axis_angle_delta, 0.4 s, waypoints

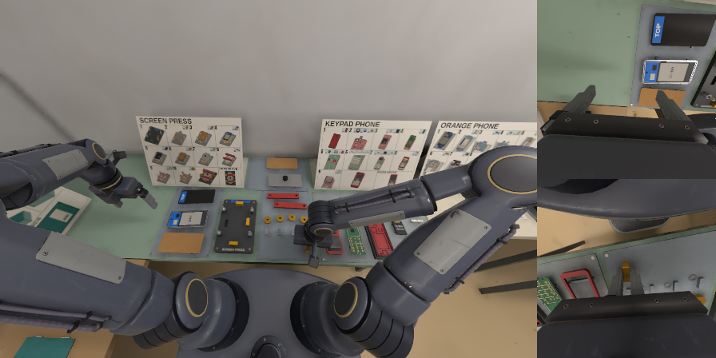R 252 -125 27, -1 -1 -100, 10 100 -1, 11. L 335 455 143, 0 0 -100, 0 -100 0, 110. Base. Camera 47 3 665, 62 2 -79, 3 -100 0

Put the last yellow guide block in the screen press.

right position: 0.2 0.3 2.4; gripper: 0.0
left rotation: 0.31 -0.95 -0.05 0.1
base: 0.0 0.0 0.0
